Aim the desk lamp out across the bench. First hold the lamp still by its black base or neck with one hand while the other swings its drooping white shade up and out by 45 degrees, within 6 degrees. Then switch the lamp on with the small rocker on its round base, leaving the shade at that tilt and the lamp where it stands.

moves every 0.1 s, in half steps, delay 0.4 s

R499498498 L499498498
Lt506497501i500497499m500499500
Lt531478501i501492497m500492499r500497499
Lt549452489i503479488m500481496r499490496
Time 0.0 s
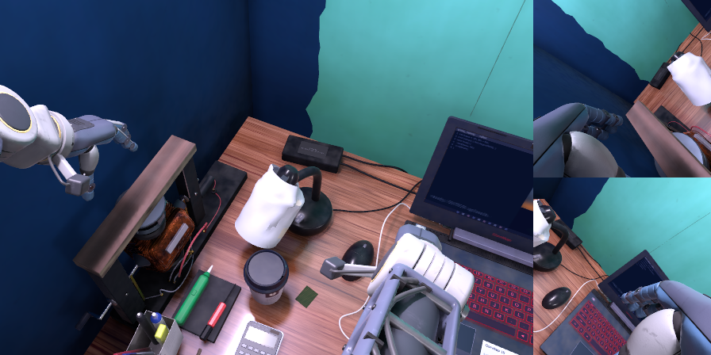C554 R541655323500600500544500590081t513490603i518589604m503590605r489590602e495568237 L439643358500600500456500410081t513510603i518411604m503411605r489410602e424568260

Lt543430472i504474481m500470487r497477487
Lt510425460i504477481m500471483r496474483
Lt488446469m500484489r497484488
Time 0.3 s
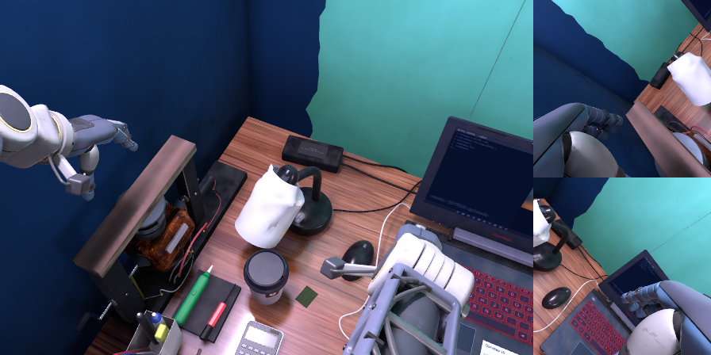C554 R541655323500600500544500590081t513490603i518589604m503590605r489590602e495569237 L439642358500600500456500410081t516509604i518410604m503410605r489410602e425568260

Lm500492492r499492493
Lt488489495m500496496r499495495
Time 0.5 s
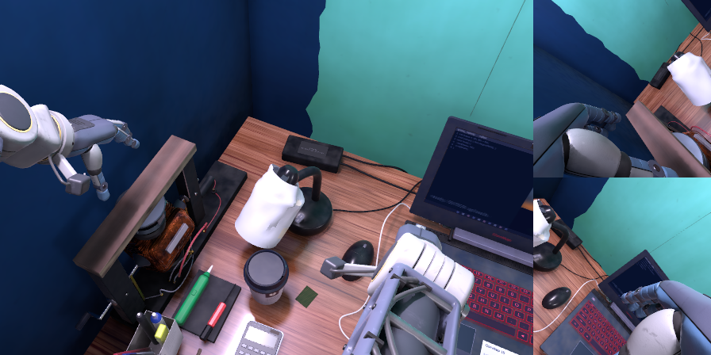C554 R541655323500600500544500590081t513490603i518589604m503590605r489590602e495569237 L439642358500600500456500410077t543492604i519403601m503402604r489406601e425568260

Rt500501500i500499500m500499500r500499500 Lt492496499
R508508498502502499500t500512501i500488501m500488500r500488500 L510504497
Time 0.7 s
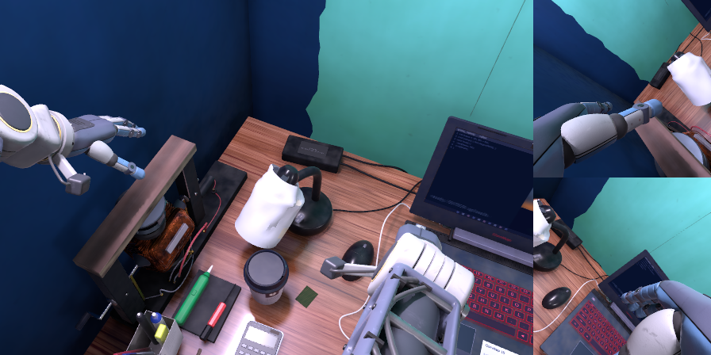C554 R541655323500600500544500590081t513490603i518589604m503590605r489590602e495569237 L439642358500600500456500410039t564432574i522384587m503377592r486385588e425568260

R525526500506504498500t500511501i500486501 L526516496501500502500t498498499
R539544504510504497500t500514500i500487500m500488500r500489500 L542528495502502506500
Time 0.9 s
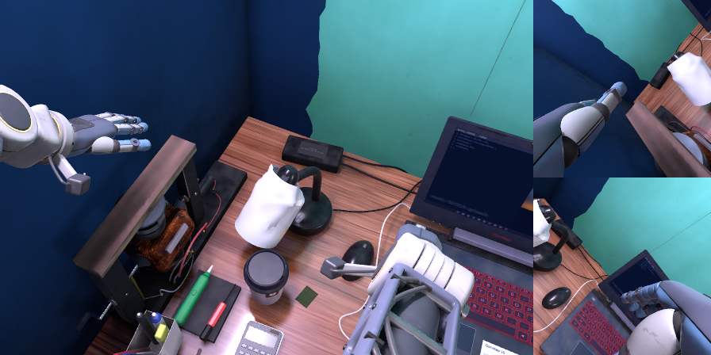C554 R541655323500600500544500590081t513490603i518589604m503590605r489590602e495569237 L439642358500600500456500410026t552416564i522382585m503374588r486382585e425568260

R545556511513504494500t500512500i500489500m500488500r500489500 L551538494502502506500
R548566520515502493500t500513500i500489500m500488500r500488500 L556548493500502506500
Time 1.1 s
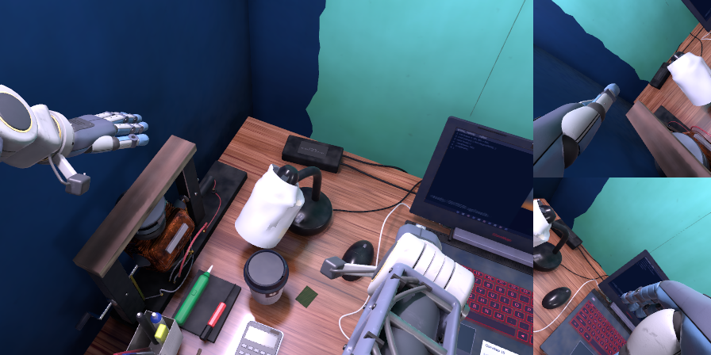C554 R541655323500600500544500590081t513490603i518589604m503589605r489590602e495569237 L439642358500600500456500410025t549414564i522382585m503372586r485379582e425568260

R546574532518498492500t500506500i500495500m500489500r500489500 L558554490502500506500t497499500
R542580539520496491500t500505500i500495500m500495500r500495500 L558560490
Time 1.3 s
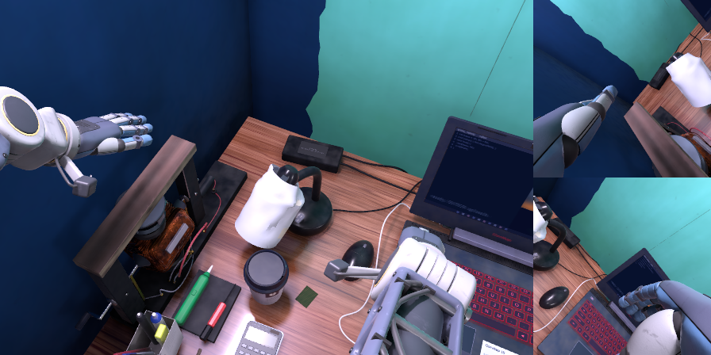C554 R545659323501600502546498589065t513500604i518577605m503579605r489579602e502570239 L443645358499600500456500410024t547413563i522382585m503371586r485378582e425568261

R532578549520492491500t500501500i500499500m500500499r500497500 L553564489501500502500
R523576558523486493500t501511499i500493499m500498499 L544568488t502501500
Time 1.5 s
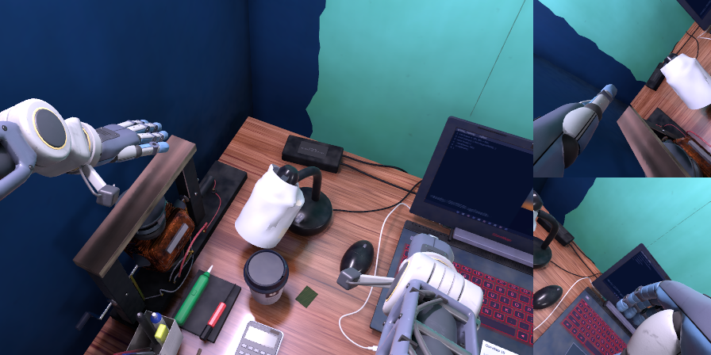C554 R550665325503600507547492588051t513507604i518570605m503572605r490573602e509572243 L448650358497600500455499411024t547413563i522382585m503371586r485378582e426568263

R512574563525482492500t500499500i500499500m500499500 L539572485t502501500
R500570565525478492500t501510498i500493499m500495500 L531574486499498498500
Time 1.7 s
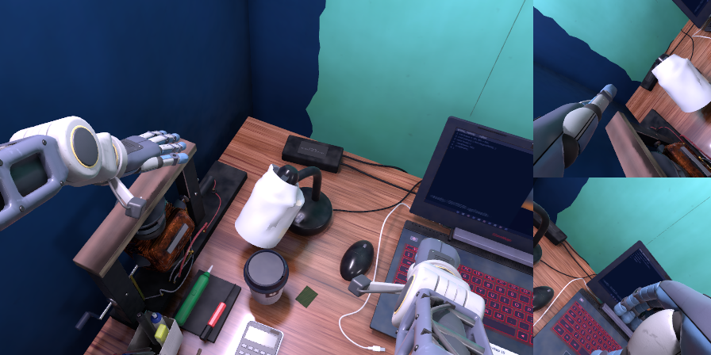C554 R554672328505599512546487588042t513512604i518566605m503567605r490567602e514574245 L453654357495600501455498411024t547413563i522382585m503371586r485378582e427568265

R488564567523474493500t499497500i500502500m500500501 L524572484497496497500
R478558564521472493500 L516570484497496497500
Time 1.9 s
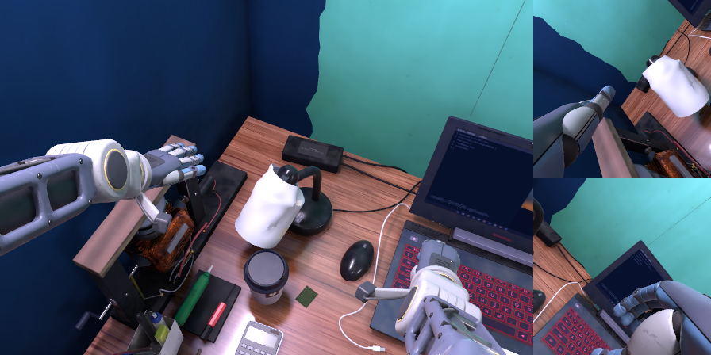C554 R557680334507598520543479588039t513513604i518565605m503565605r490565602e523579252 L459662356494600501455498411023t544412563i522382584m503371586r485378582e429568269

R471552560519470494500 L512566484496496495500
R463546554517468495500 L507562481494494495500
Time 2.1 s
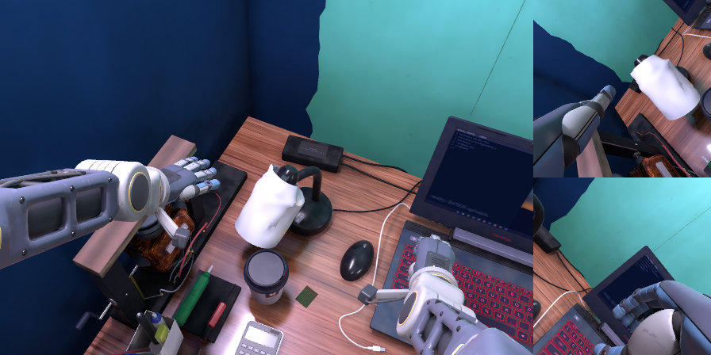C554 R559689341508595529537470588033t513518604i518562605m503564605r490564602e534587257 L463669355494600501455498411024t546413563i522382584m503371586r485378582e431569274

R459542549516468497500 L503558482494494495500i500498497
R455538544514466498500 L498556482492496496500
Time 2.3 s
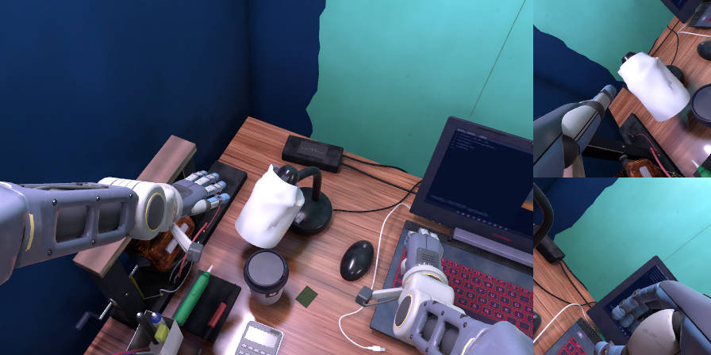C554 R557698351507592539525460588031t513518604i518561605m503563605r490564602e546601264 L467679353495600499457497410024t546413563i522382584m503371586r485378582e435571283

R451534537512466498500 L494554481492494494500
R449530531510466499500e532572507 L494548481492494494500
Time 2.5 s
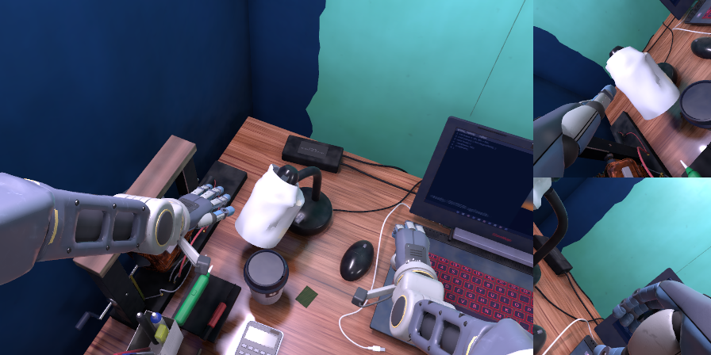C554 R555702356505590544516456588035t512516604i518563605m503564606r490564602e549605265 L468685352496600498457497410024t546413563i522382584m503371586r485378582e435572286

R452526526508470499500e526570509 L493542483492496496500
R460522519506474500500 L493534485495496497500
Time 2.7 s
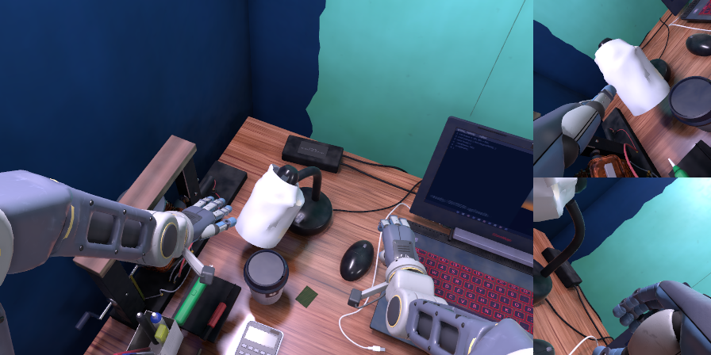C554 R550707361501587550505450587036t512515604i518563605m503564606r490564602e554613268 L468691350498600496459495409024t546413563i522382584m503371586r485378582e436574291

R466516513504480501500 L494526487497496497500
R479510507502488499500 L495514491497498499500
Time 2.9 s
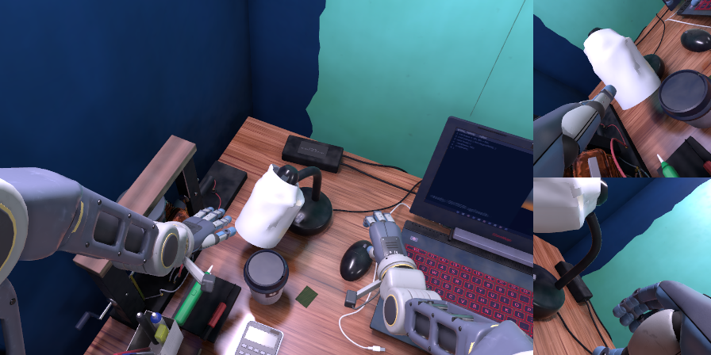C554 R543711367493584554491446584036t512515604i518563605m503564606r490564602e560625269 L468699347500600492462493408024t546413563i522382584m503371586r485378582e436578299

L496504495
R497498499500498500500
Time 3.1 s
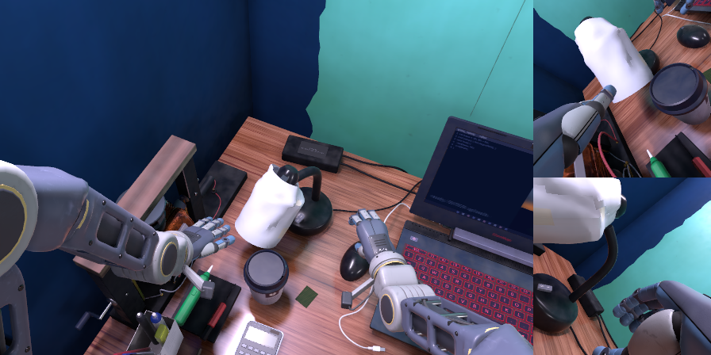C554 R540714369489583555484444581036t512515604i518563605m503564606r490564602e561629270 L467702346501599490463491408024t546413563i522382584m503371586r485378582e436579301

hold
hold
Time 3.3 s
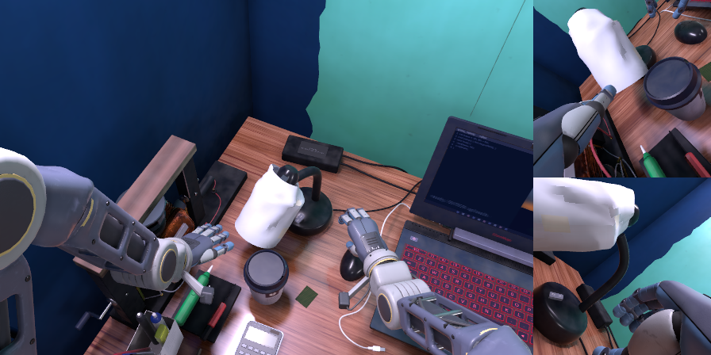C554 R535716371484582555477443579036t512515604i518563605m503564606r490564602e562634271 L467706345503599488464490407024t546413563i522382584m503371586r485378582e436581305

hold
hold
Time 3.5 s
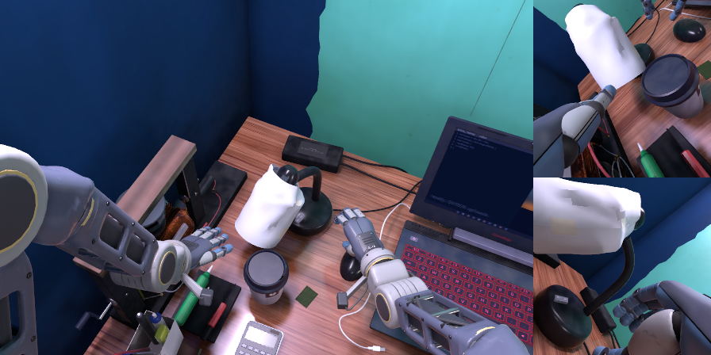C554 R535716371483582555476443578036t512515604i518563605m503564606r490564602e562634271 L467706344503599488464490407024t546413563i522382584m503371586r485378582e436581305

R497496499
R497494499
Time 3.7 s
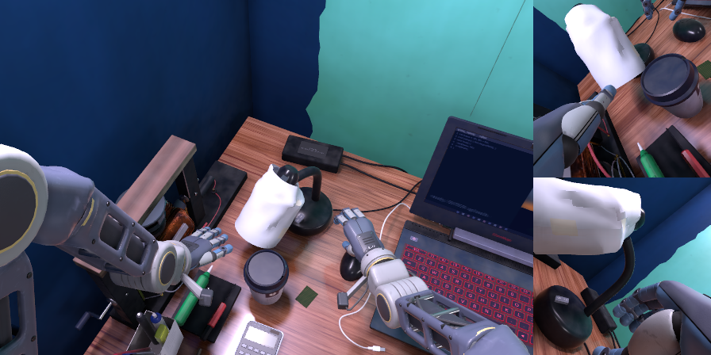C554 R535716371483582555475443578036t512515604i518563605m503564606r490564602e562634271 L467706344502599488464490407024t546413563i522382584m503371586r485378582e436581305

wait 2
R497500499
R488508510 L501506504
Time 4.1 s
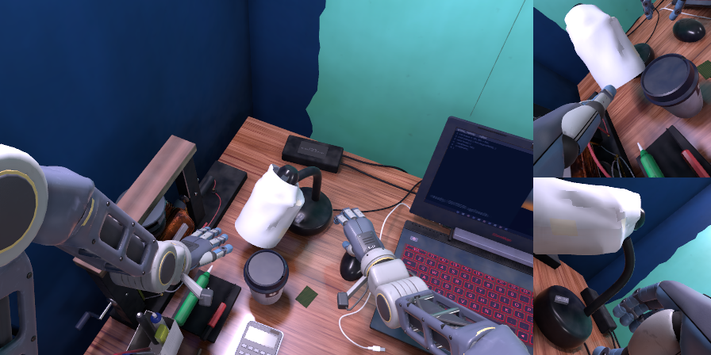C554 R534716371483582555475443578036t512515604i518563605m503564606r490564602e562634271 L467706344502599488464490407024t546413563i522382584m503371586r485378582e436581305

R478518524 L506516511
R470526532 L507522517
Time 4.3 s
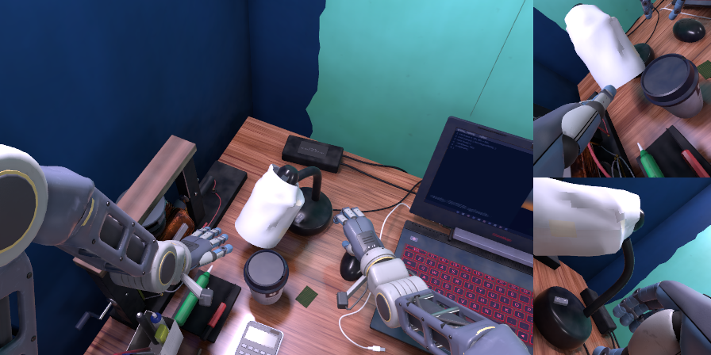C554 R534716371483582555475443578036t512515604i518563605m503564606r490564602e562634271 L467706344502599488464490407024t546413563i522382584m503371586r485378582e436581305

R470532537 L509524520
R468538537 L509526522
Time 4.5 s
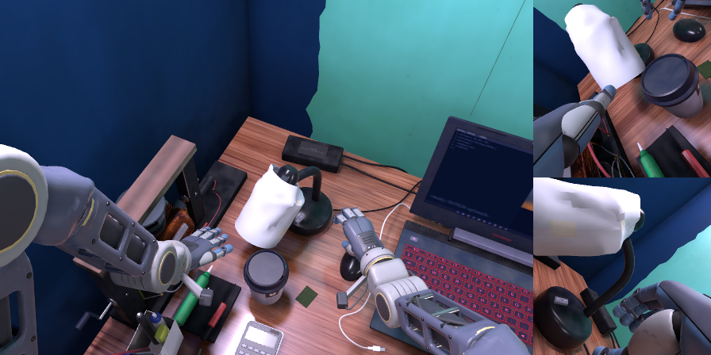C554 R534716371483582555475443578036t512515604i518563605m503564606r490564602e562634271 L467706344502599488464490407024t546413563i522381584m503371586r485378582e436581305

R471542534 L509528522
R477538528 L509524520
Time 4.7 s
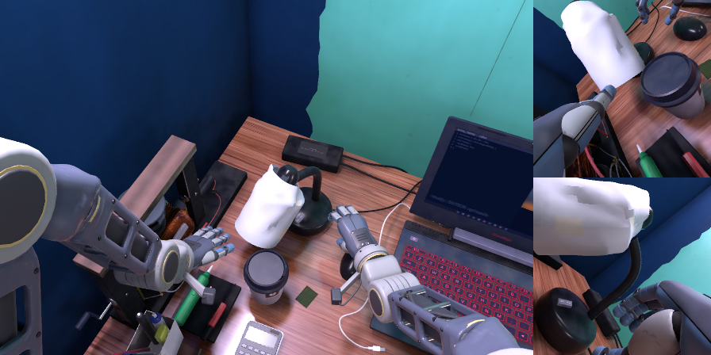C554 R531720376483582555475443578036t512515604i518563605m503564606r490564602e560637276 L468709347502599488464490407024t546413563i522381584m503371586r485378582e437584309

R484534522 L507520517
R490528516 L507518515
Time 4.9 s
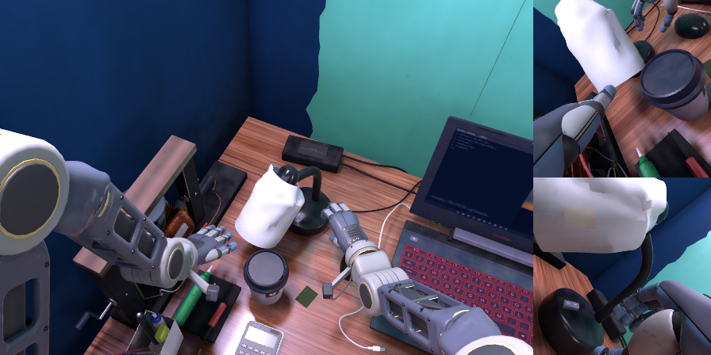C554 R527724380483582555475443578036t512515604i518563605m503564606r490564602e558642281 L469712349502599488464489407024t546413563i522381584m503371586r485378582e438587312

R494522508 L506516513
R497516503 L506512511
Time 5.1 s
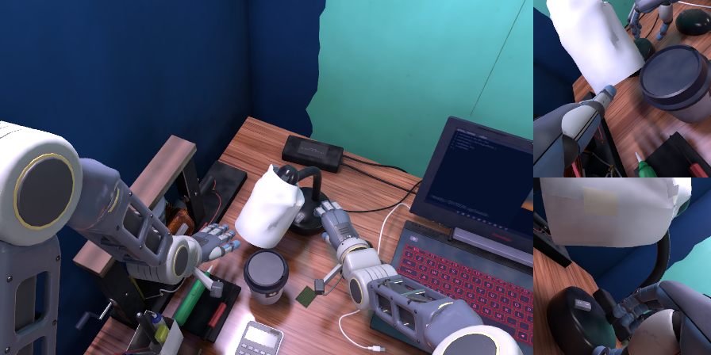C554 R525728382483582554475443578036t512515604i518563605m503564606r490564602e557644283 L470715351502599488464489407024t546413563i522381584m503371586r485378582e439588314

R498512501t500505500i500496500m500494499r500495500 L502508508i500500499
R497514499m500495500
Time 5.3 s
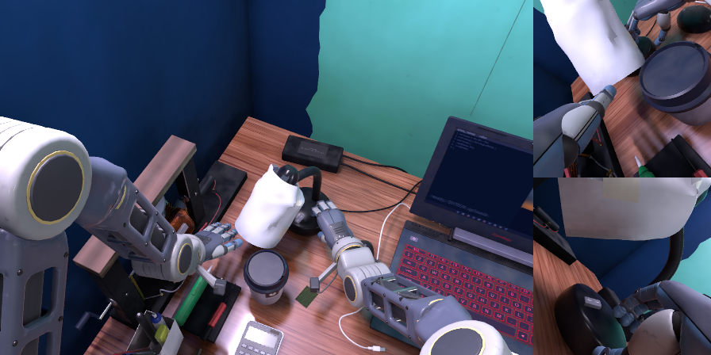C554 R524731385483582554475443578036t512515604i518563605m503564606r490564602e556648285 L471717353502599488464489407024t546413563i522381584m503371586r485378582e440590316

R499516498 L500500500
R499518496t500499500i500496500r500498500 Li500499499
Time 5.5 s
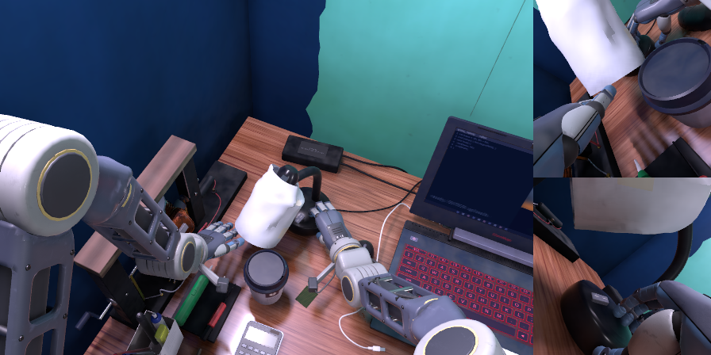C554 R523733386483582555475442578036t512515604i518563605m503564605r490564602e555651287 L471719355502599488464489407024t546413563i522381584m503371586r485378582e441593319

Li500499499
hold
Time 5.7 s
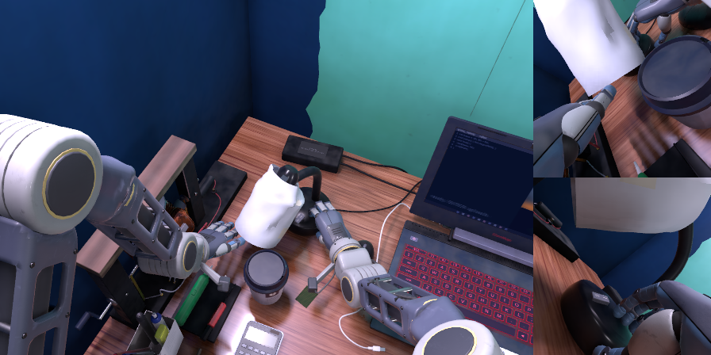C554 R523733386483581556475441577033t512518604i518562605m504563605r490561602e555652287 L472719355502599488464490407023t546413563i522382585m503371586r485378582e441593320

Rt500502500i500499500m500499500r500499500 Li500499498
Rt501507499i500496499m500498500 L500494500
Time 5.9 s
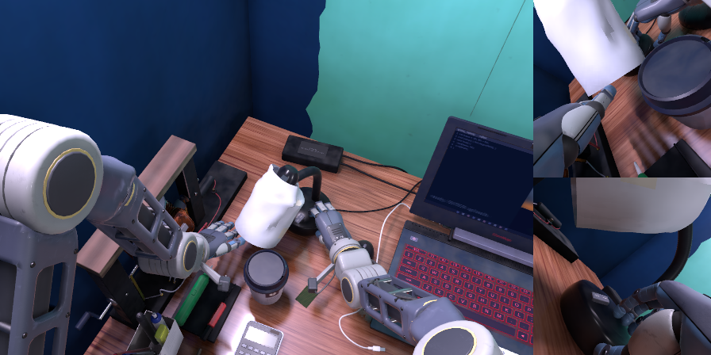C554 R524734386483581556475441577033t512518604i518563605m504564605r490559602e555652287 L472720355502599488464490407023t546413563i522383586m503371586r485378582e441594320

L503474503
L506452505i500497496
L500448500
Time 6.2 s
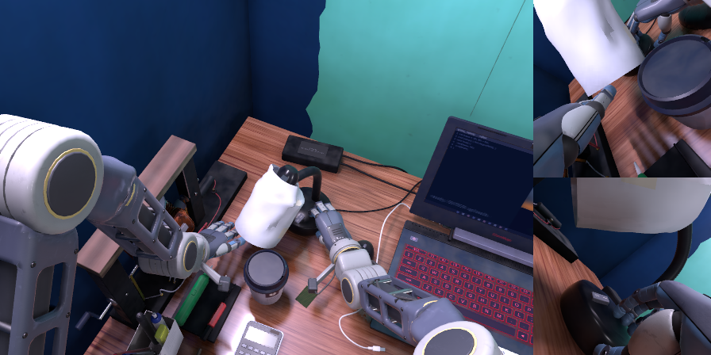C554 R524734386483581557476441577034t512517604i518563605m504564605r490559602e555652287 L472720355502599488464490407024t546413563i522382585m503371586r485378582e441594320

L494450495
L491452492
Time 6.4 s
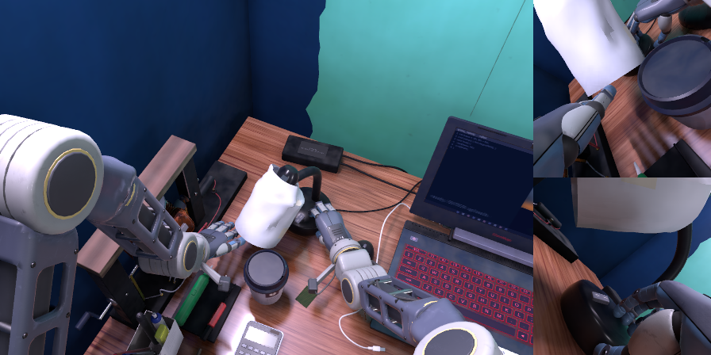C554 R524734386482581557476441577032t513519604i518564605m504565605r490558602e555652287 L472719355502599488464489407023t546413563i522383586m503371586r485378582e441592318

L494448494t504499497
L496446495
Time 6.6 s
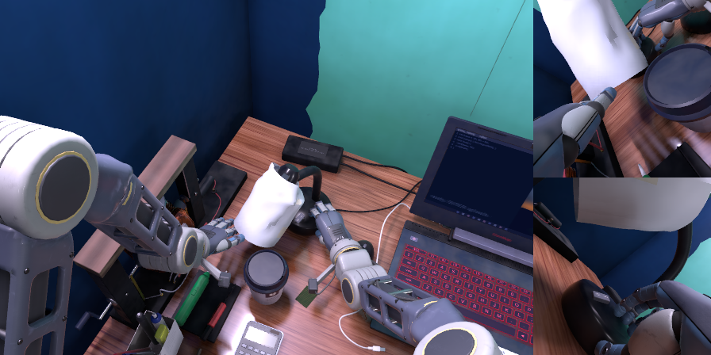C554 R524734386483581557476441577032t513521604i518565605m504566605r490558602e555652287 L472714356502599487464489407024t543413565i522383586m503371586r485378582e440589314

L496446495t503499497
L499448496t504499496
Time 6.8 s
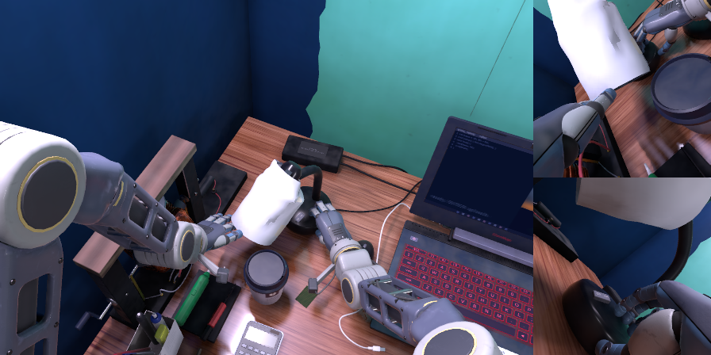C554 R524734386483581557476441577032t513521604i518565605m504566605r490558602e555652287 L471710355502599487464489407024t543413565i522382585m503371586r485378582e439585310

L500450500t504500496
L503452503
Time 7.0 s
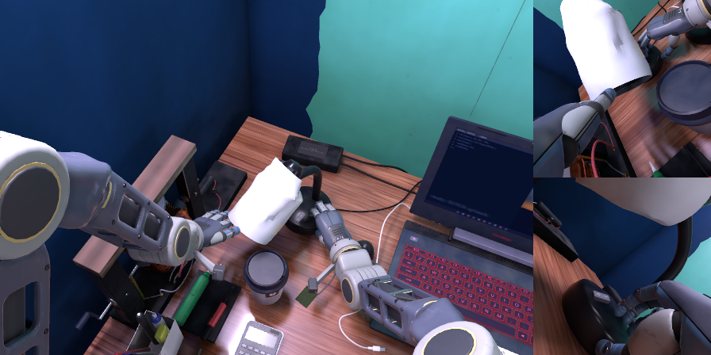C554 R524734386483581557476441577031t513521604i518565605m504566605r490558602e555652287 L470704354502599488464489407024t544413565i522382585m503371586r485378582e437582306

L503456503t502500498m501499499
L503466503t500500502i501496495
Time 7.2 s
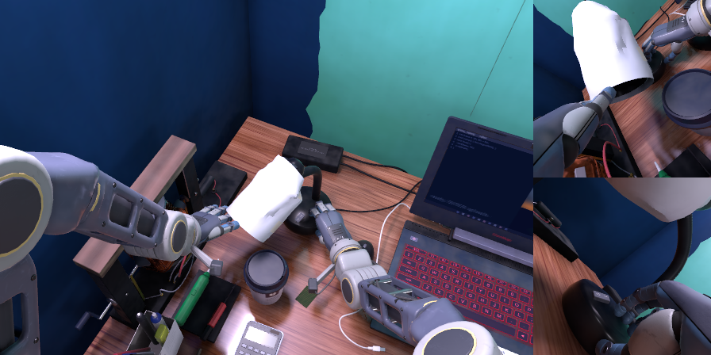C554 R524734386483581557476441577031t513522604i518565605m504566605r490558602e555652287 L470699354502599488464489407023t545413563i522382585m503371586r485378582e436579301

L503476503
L503486501t498500502i501495493
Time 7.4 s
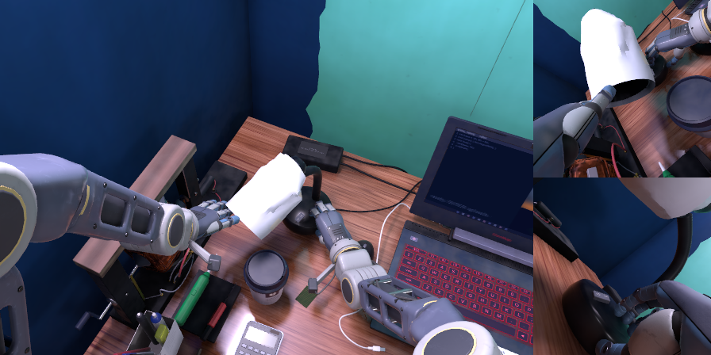C554 R524734386483581557476441577031t513522604i518565605m504566605r490558602e555652287 L470694354502599488464489407022t547412561i522382585m503372587r485378582e436577297

Lt499500501i501495493
L500496500i501494492
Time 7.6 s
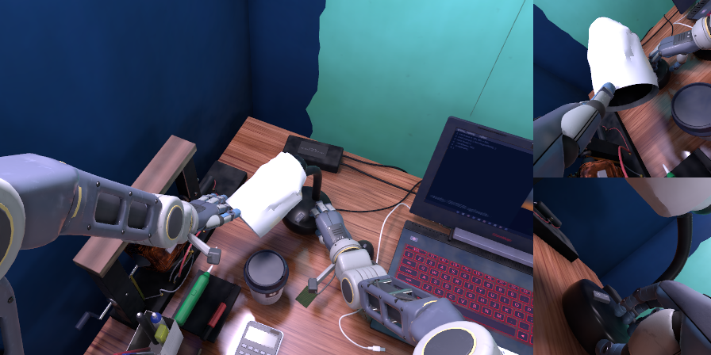C554 R524734386483581557476441577031t513522604i518565605m504566605r490558602e555652287 L470691354502599487464489407022t548412560i522384586m503371586r485378582e436576295

Lt499500500i502494492
R497514497 L499498498t501500500i502494491
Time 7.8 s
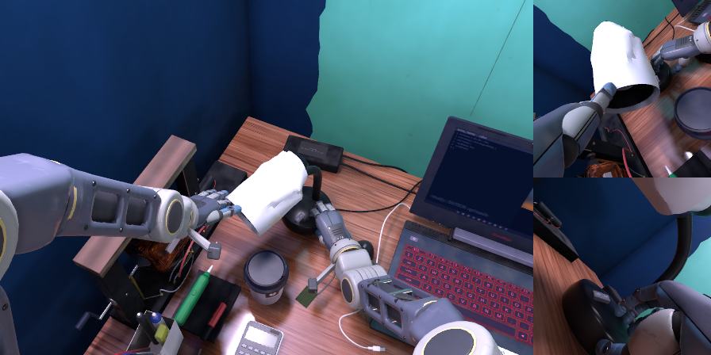C554 R524734386483581557476441577031t513522604i518565605m504566605r490558602e555652287 L471688355502599488464489407023t549413562i522384586m503371585r485378582e436575293

Rt500499500i500496500m500497500r500502500 L497500490t499500500i502495491
R497512497t500495500i500498500m500498500r500505500 L492500482
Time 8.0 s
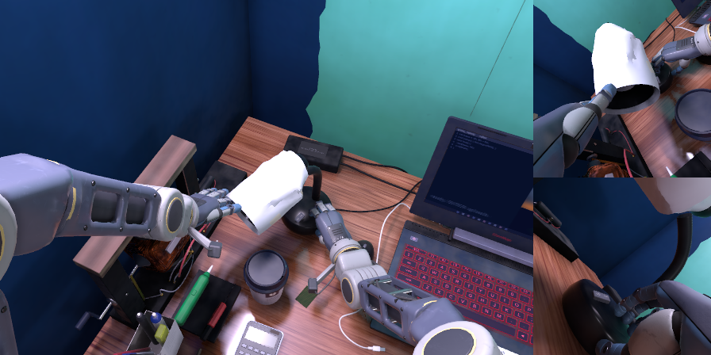C554 R524734386483581557476441577031t513522604i518565605m504566605r490558602e555652287 L471688355502599488464489407023t548413562i522383586m503371585r485378582e436575293

R497506497t500492501i500500501m500499501r500507500 L488496470i501496492
R497500497t500492501r500506500 L485488461i501495492m501501501
